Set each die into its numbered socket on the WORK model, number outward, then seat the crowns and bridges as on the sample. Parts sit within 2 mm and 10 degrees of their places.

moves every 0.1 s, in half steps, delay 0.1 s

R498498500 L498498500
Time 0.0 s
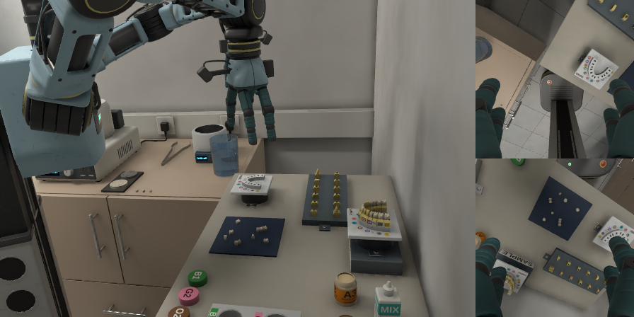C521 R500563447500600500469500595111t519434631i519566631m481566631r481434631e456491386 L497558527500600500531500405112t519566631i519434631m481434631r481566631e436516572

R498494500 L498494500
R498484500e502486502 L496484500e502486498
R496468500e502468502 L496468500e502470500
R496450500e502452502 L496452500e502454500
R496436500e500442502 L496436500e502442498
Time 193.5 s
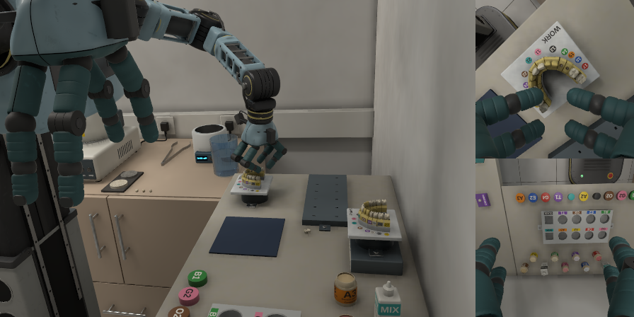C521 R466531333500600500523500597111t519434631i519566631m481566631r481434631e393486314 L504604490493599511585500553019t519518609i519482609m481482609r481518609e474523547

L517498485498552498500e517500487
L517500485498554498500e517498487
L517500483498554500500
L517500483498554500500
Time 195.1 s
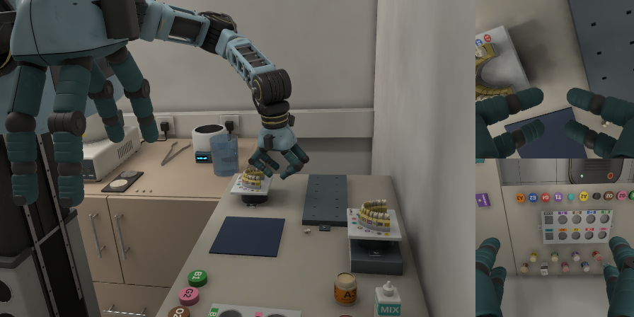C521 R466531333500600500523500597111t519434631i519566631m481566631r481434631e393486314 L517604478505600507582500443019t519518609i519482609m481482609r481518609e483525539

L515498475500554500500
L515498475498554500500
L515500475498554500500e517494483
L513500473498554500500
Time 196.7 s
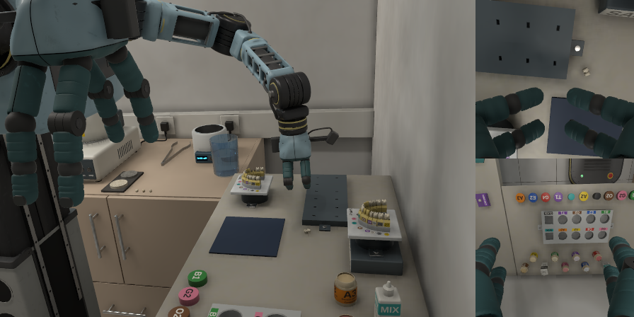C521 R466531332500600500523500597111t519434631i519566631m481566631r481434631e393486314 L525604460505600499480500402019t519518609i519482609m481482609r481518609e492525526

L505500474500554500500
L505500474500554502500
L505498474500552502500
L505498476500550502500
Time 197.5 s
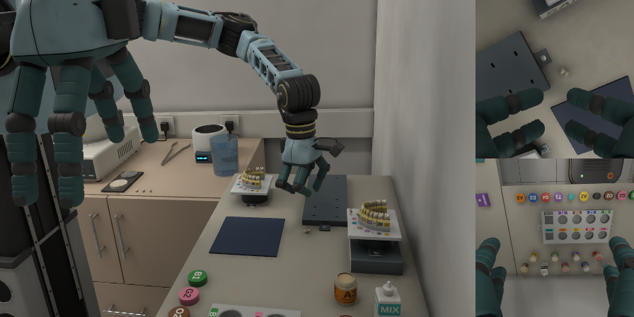C521 R466531332500600500523500597111t519434631i519566631m481566631r481434631e393486314 L527604453503600497436500423019t519518609i519482609m481482609r481518609e495525521

hold
hold
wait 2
L500498494500516500500
L501498486500532500500
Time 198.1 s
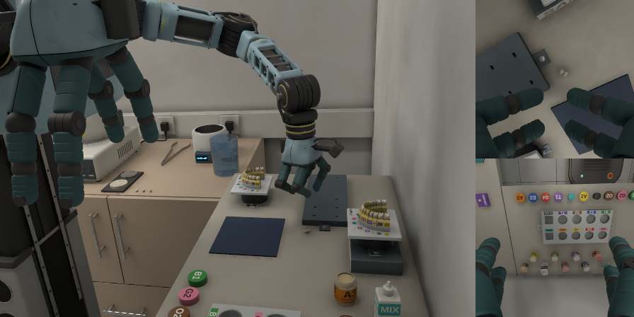C521 R466531332500600500523500597111t519434631i519566631m481566631r481434631e393486314 L526605453503600497435500424019t519518609i519482609m481482609r481518609e495525521

L501500478500546500500
L501504476502550500500
L501514476502552500500
L501528478502552500500
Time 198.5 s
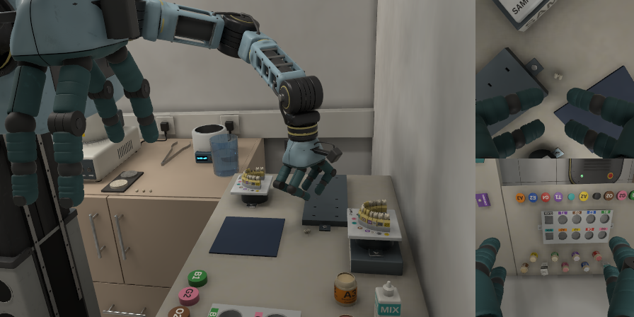C521 R466531332500600500523500597111t519434631i519566631m481566631r481434631e393486314 L527605449502600497417500444019t519518609i519482609m481482609r481518609e497525517

L503552480500544500500
L501570482500536500500
L501580488500522500500
L500578494500512500500
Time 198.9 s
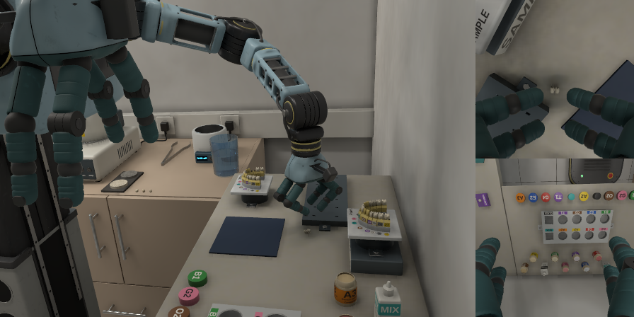C521 R466531332500600500523500597111t519434631i519566631m481566631r481434631e393486314 L527615446501600498407500462019t519518609i519482609m481482609r481518609e497530511

L500562498
L498542500
L498522502
hold
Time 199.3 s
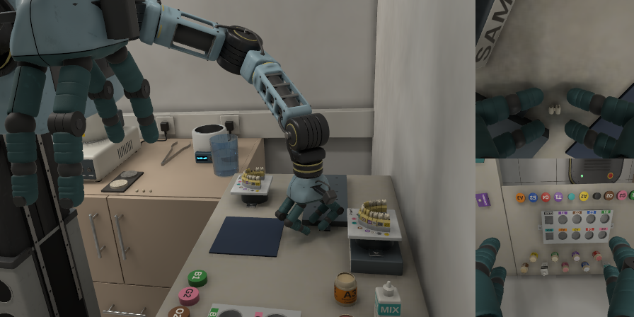C521 R466531332500600500523500597111t519434631i519566631m481566631r481434631e393486314 L528623445501600498407500464019t519518609i519482609m481482609r481518609e497533508

hold
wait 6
L500504500
L502510496
L504514492
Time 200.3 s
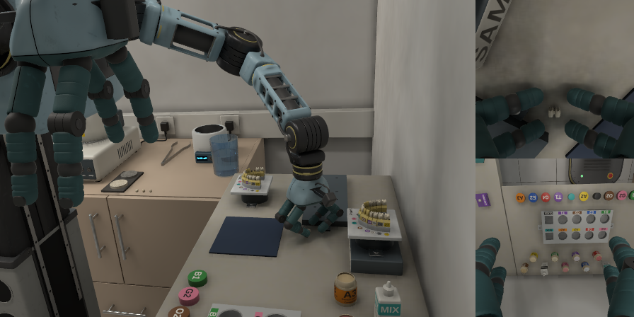C521 R466531332500600500523500597111t519434631i519566631m481566631r481434631e393486314 L528624445501600497407500464019t519518609i519482609m481482609r481518609e496534508

L504516492
L502514494
L500510496
hold
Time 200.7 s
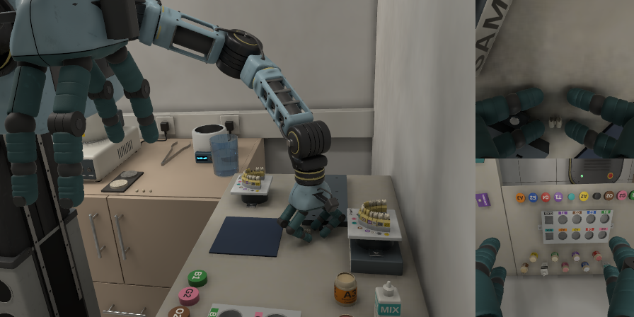C521 R466531332500600500523500597111t519434631i519566631m481566631r481434631e393486314 L528626444501600498407500464019t519518609i519482609m481482609r481518609e496535505

hold
hold
Lm500499500
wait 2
Lt500495500i500505500m500504501r500495501
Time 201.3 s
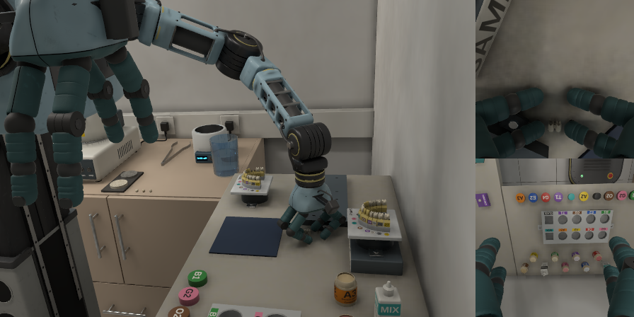C521 R466531332500600500523500597111t519434631i519566631m481566631r481434631e393486314 L528626443501600498407500464019t519518609i519482609m481482609r481517609e496536505

L500500500
Lt500495500i500505500m500505501
Lt500495500i500505500m500505500r500495500
Lt500495500i500505500m500499500r500500499
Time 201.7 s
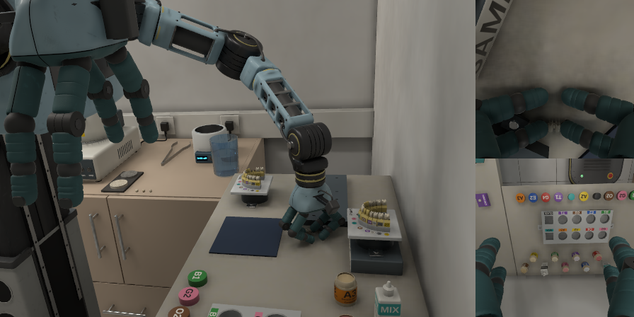C521 R466531332500600500523500597111t519434631i519566631m481566631r481434631e393486314 L529626443501600498407500464008t519512609i519488609m481487609r481513609e496536504

L498502500t500495500i500505500m500499500r500501500
Lt500495500i500505500r500501500
hold
Lt500500499i500500499m500501500r500499500
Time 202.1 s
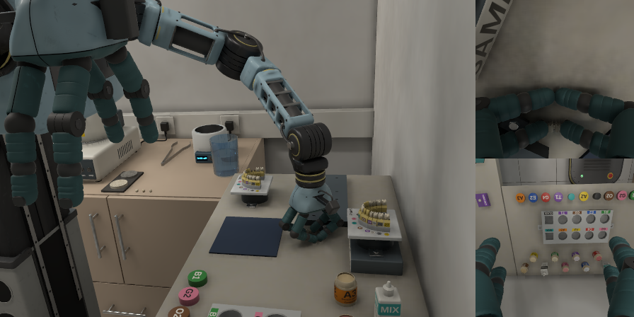C521 R466531332500600500523500597111t519434631i519566631m481566631r481434631e393486314 L529626443501600498407500464000t519506610i519493610m481486609r481513609e496536504

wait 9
L498500502
L498498502
L498496502
L498494504
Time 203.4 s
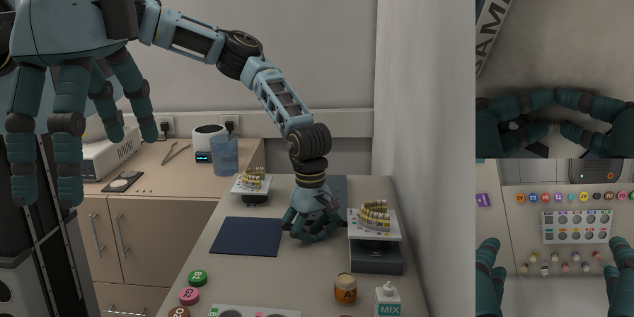C521 R466531332500600500523500597111t519434631i519566631m481566631r481434631e393486314 L529626443501600498407500464000t519507609i519492608m481486609r481513609e496536504

L498492504
L496490508r500499499
L496490508
hold
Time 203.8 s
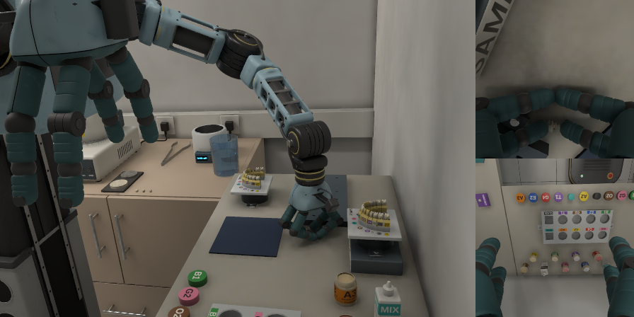C521 R466531332500600500523500597111t519434631i519566631m481566631r481434631e393486314 L528625444501600497407500464000t519507609i519492608m481486609r481513609e496535506

hold
hold
L498498502
hold
hold
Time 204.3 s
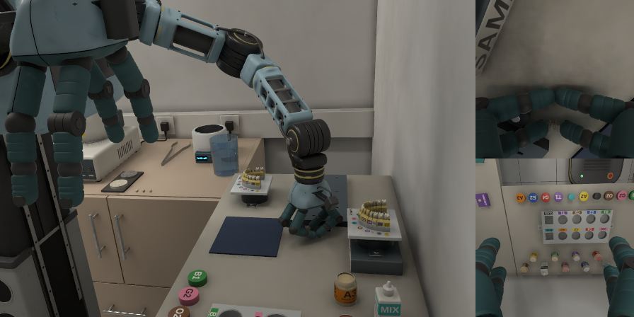C521 R466531332500600500523500597111t519434631i519566631m481566631r481434631e393486314 L528625444501600497407500464000t519507609i519492608m481486609r481513609e496535506

L498496502
L496494504
L490488507
L484484509e503486514
L477484513500496500500
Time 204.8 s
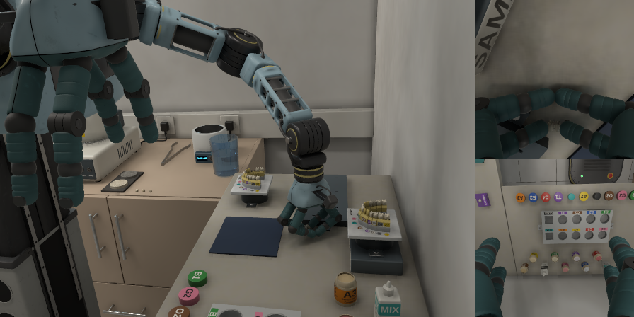C521 R466531332500600500523500597111t519434631i519566631m481566631r481434631e393486314 L528624444501600497407500464000t519507609i519492608m481486609r481513609e497534507

L473484516500490500500
L467488518500480500500
L467492522500470500500
L465496524500464500500
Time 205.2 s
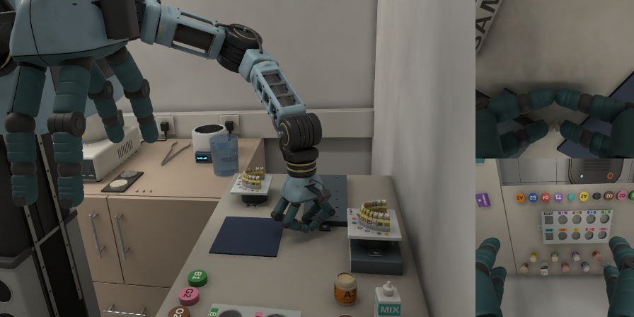C521 R466531332500600500523500597111t519434631i519566631m481566631r481434631e393486314 L523621446502600498409500458000t519507609i519492608m481486609r481513609e496532512

L465498526500460500500
L465500524500458500500
L465500524500456500500
L467500524500456502500
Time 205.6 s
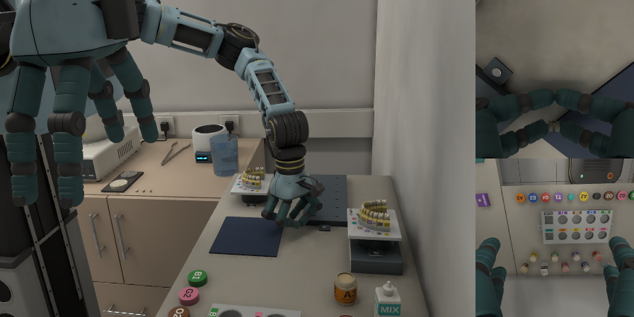C521 R466531332500600500523500597111t519434631i519566631m481566631r481434631e393486314 L519621450502600498418501442000t519507609i519492608m481486609r481513609e495532516

L467500524500456500500
L471500522498456500500
L477498519496456496500
L487496517494456492500
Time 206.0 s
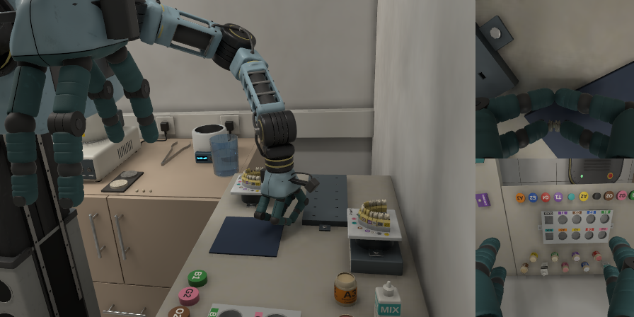C521 R466531332500600500523500597111t519434631i519566631m481566631r481434631e393486314 L514621453503600498435500424000t519507609i519492608m481486609r481513609e493533520

L493496512491456486500
L497496510489456481500
L500496508489456475500
L502494508488456473500
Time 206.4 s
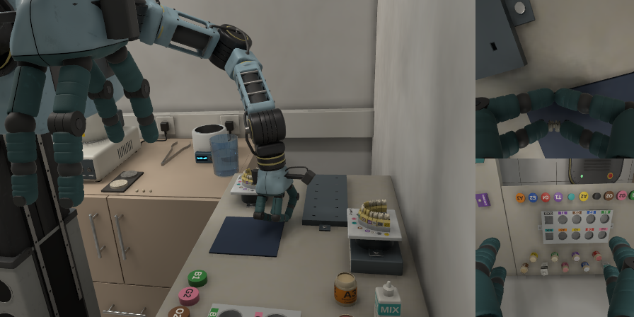C521 R466531332500600500523500597111t519434631i519566631m481566631r481434631e393486314 L513621455509599496455500411000t519507609i519492608m481486609r481513609e490533524

L500494508490456470500
L500492508492456470500
L500494508492454470500
L501494510494454470500
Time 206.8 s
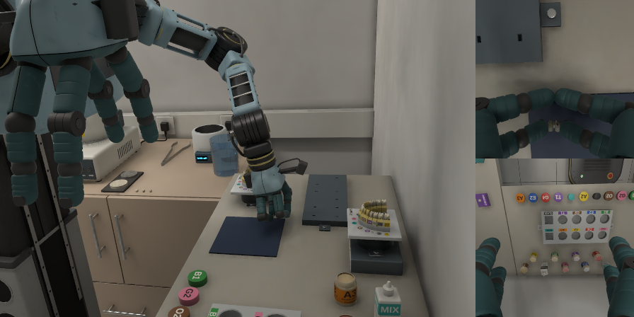C521 R466531332500600500523500597111t519434631i519566631m481566631r481434631e393486314 L513620456525597494477500403000t519507609i519492608m481486609r481513609e487535528

L499494510496456468500
L499494510500456468500
L496494508502456468500e499528474
L496494508502456470500e508522463
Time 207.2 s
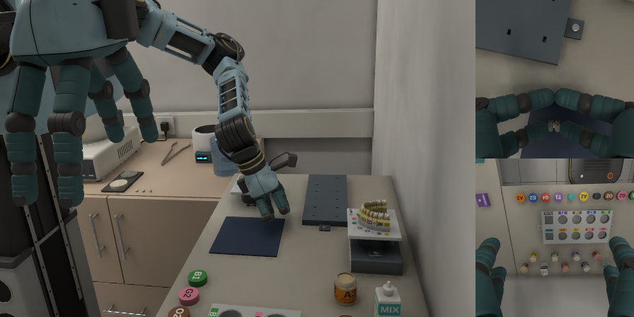C521 R466531332500600500523500597111t519434631i519566631m481566631r481434631e393486314 L514619458542591501501500400000t519507609i519492608m481486609r481513609e485539527

L496494508504456470500e521510453
L496494506506456470500e529506440
L494492506508456469500e530506432
L494492506510454471500e530506424
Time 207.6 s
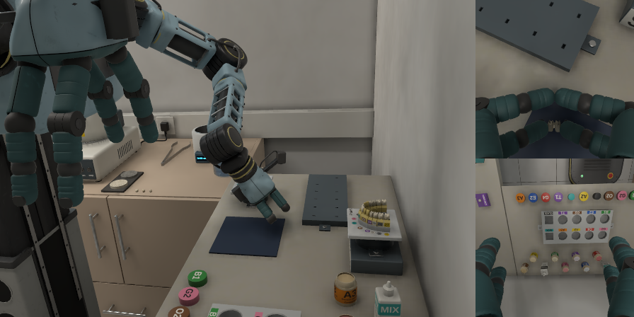C521 R466531332500600500523500597111t519434631i519566631m481566631r481434631e393486314 L514618459555582516528500404000t519507609i519492608m481486609r481513609e488542519

L494492506512454471500e528504418
L494494506515456473500e525502412
L494494506517456473500e523500409
L492494506519456475500e517500407
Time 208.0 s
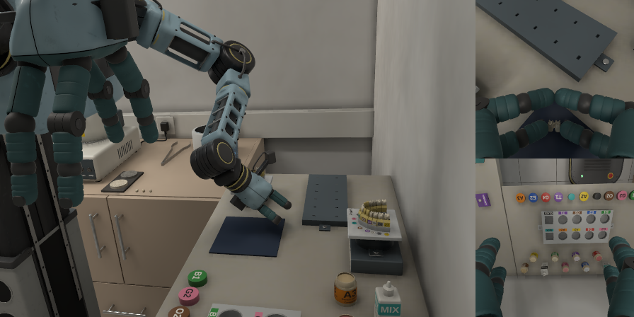C521 R466531332500600500523500597111t519434631i519566631m481566631r481434631e393486314 L514617460560573533548500412000t519507609i519492608m481486609r481513609e492542509

L492492506519456475500e513498407
L492492504521456477500e507498407
L492494504521458479500e501498408
L492494502523464479500e495500414
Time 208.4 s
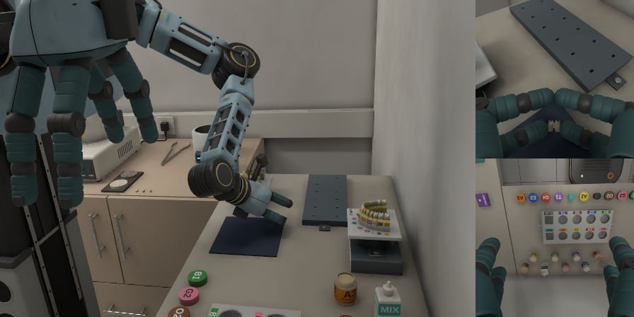C521 R466531332500600500523500597111t519434631i519566631m481566631r481434631e393486314 L512616462558558556570500428000t519507609i519492608m481486609r481513609e494542491

L492494500523474481500e492500420
L494494498523484481500e488502429
L496496498523492481500e484502433
L496500500523496481500e480504433
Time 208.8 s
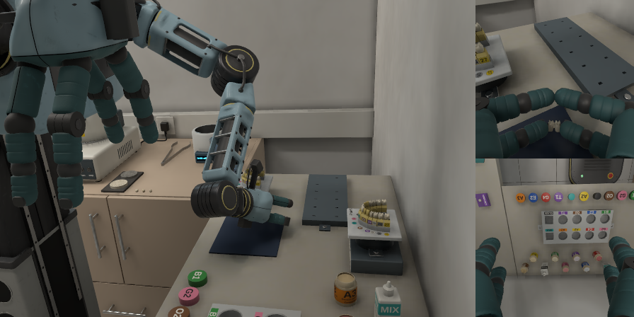C521 R466531332500600500523500597111t519434631i519566631m481566631r481434631e393486314 L512615462555546570579500438000t519507609i519492608m481486609r481513609e493542482

L498504498523498483500e476506433
L498508498521500485500
L498508498517500487500e473512449
L498506500511500489500
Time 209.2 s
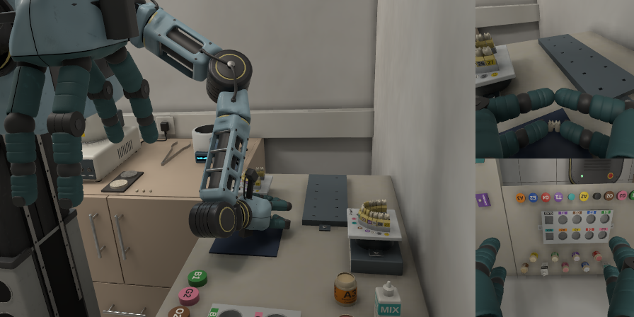C521 R466531332500600500523500597111t519434631i519566631m481566631r481434631e393486314 L511615462557531576580500440000t519507609i519492608m481486609r481513609e490543472

hold
L498502502
hold
hold
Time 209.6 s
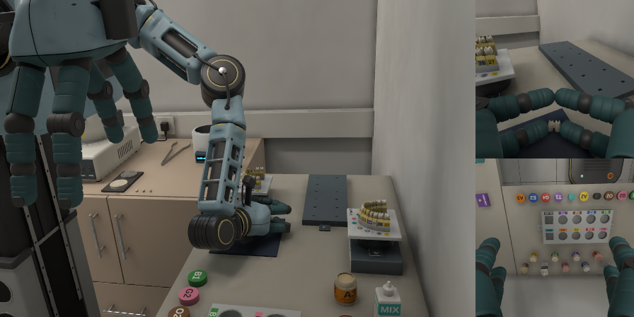C521 R466531332500600500523500597111t519434631i519566631m481566631r481434631e393486314 L511616462559524577580500440000t519507609i519492608m481486609r481513609e487545468

hold
L498504500502500498500
L498508500504500498500
L498510500
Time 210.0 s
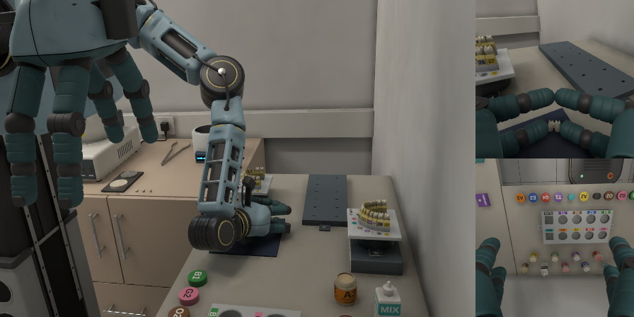C521 R466531332500600500523500597111t519434631i519566631m481566631r481434631e393486314 L511617461559524577580500440000t519507609i519492608m481486609r481513609e487545468

L498508502504502498500
L498506502
L498504502
hold
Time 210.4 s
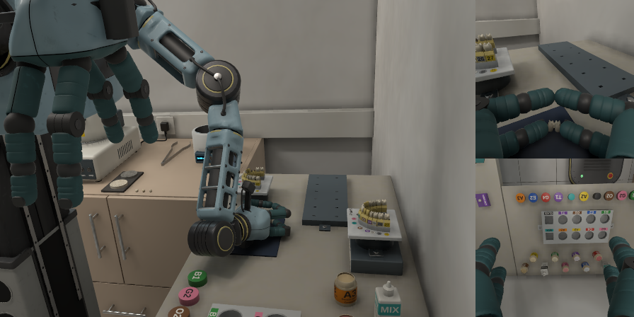C521 R466531332500600500523500597111t519434631i519566631m481566631r481434631e393486314 L511618461559521578579500439000t519507609i519492608m481486609r481513609e485547467

hold
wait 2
Lt500503500i500497500m500500499r500501500
Lt500508501i500492501m500497500r500504501
Lt500511501i500489501m500495500r500506501
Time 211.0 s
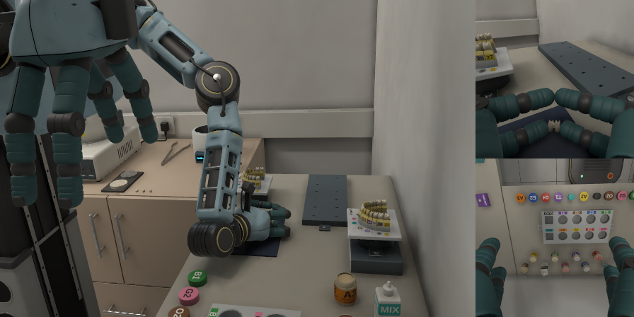C521 R466531332500600500523500597111t519434631i519566631m481566631r481434631e393486314 L511618461560521577579500439002t519509609i519491609m481486609r481513609e484547466

Lt500509500m500495500r500506500
Lr500504500
hold
hold
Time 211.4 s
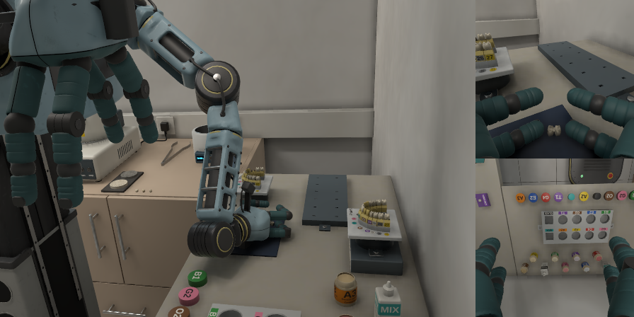C521 R466531332500600500523500597111t519434631i519566631m481566631r481434631e393486314 L511618461560521577579500439022t519519609i519481610m481481609r481520609e484547466

hold
L498496502
L498490502
L498480502e512480493
L498474502e515470489
L498474504e515470489
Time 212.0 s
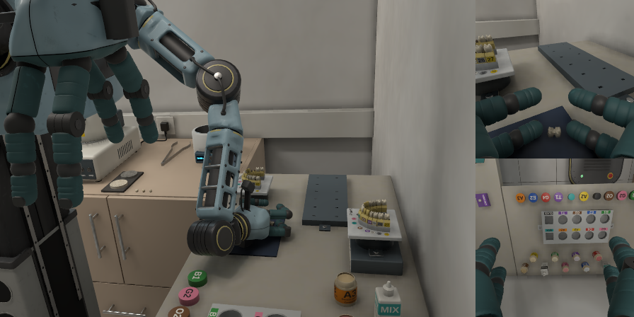C521 R466531332500600500523500597111t519434631i519566631m481566631r481434631e393486314 L511617461560521577579500439023t519519609i519481610m481481609r481520609e485546466

L498478502e512476491
hold
L500492502
hold
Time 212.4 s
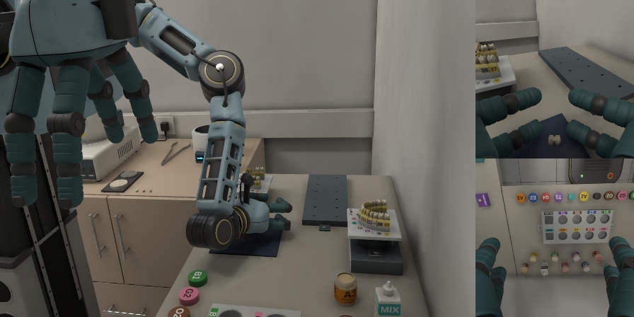C521 R466531332500600500523500597111t519434631i519566631m481566631r481434631e393486314 L511613461560521577579500439023t519519609i519481610m481481609r481520609e487541465

hold
hold
L498500502498496502500t500496500i500504500m500504500r500496500
L498500504494492504500t500499500i500502499m500501499r500498499
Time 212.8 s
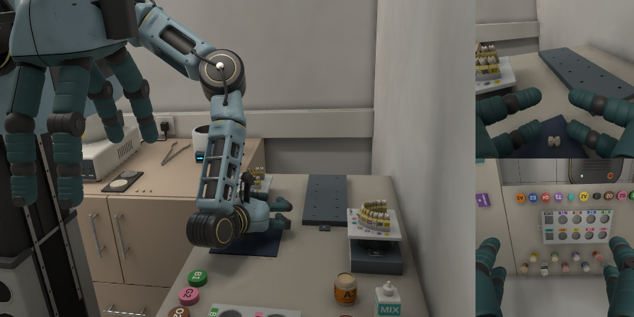C521 R466531332500600500523500597111t519434631i519566631m481566631r481434631e393486314 L511613461559521578579500439021t519519609i519481610m481481609r481519609e488541465

L498500504488482507500t500497500i500503500m500503500r500497500
L498500506481474511500t500499500i500502499r500499499
L498502508477466513500t500500501i500501500m500500501r500500501
L496502508473462516500t500499500i500502500m500501500r500499500
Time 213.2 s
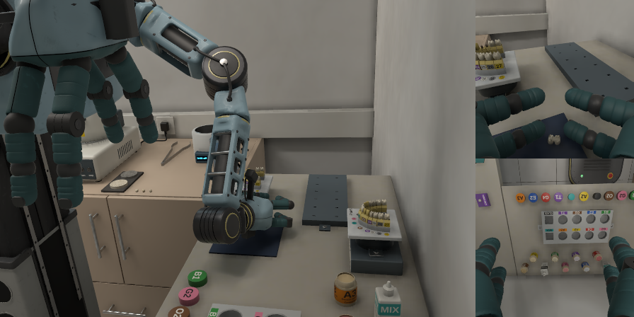C521 R466531332500600500523500597111t519434631i519566631m481566631r481434631e393486314 L511613462551529581585500447016t519516609i519484609m481484609r481517609e489540467

L497502510471460514500t500499500i500501500r500500501
L496502508469460512500m500501500r500499500
L494502508468460510500
L494502506468460510500
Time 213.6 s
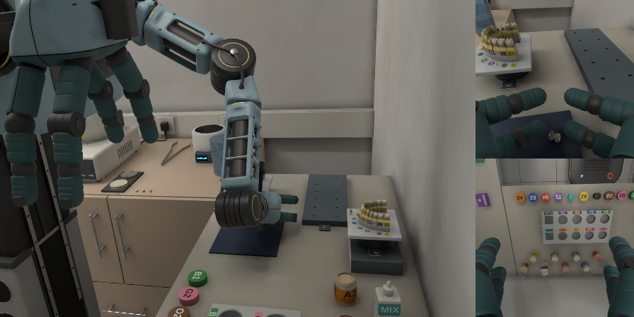C521 R466531332500600500523500597111t519434631i519566631m481566631r481434631e393486314 L510615463528547584595500469015t519516609i519485609m481484609r481516609e494537473

L494502506468460508500
L494502506468460506500
L494502506466460504500
L492502506466462502500
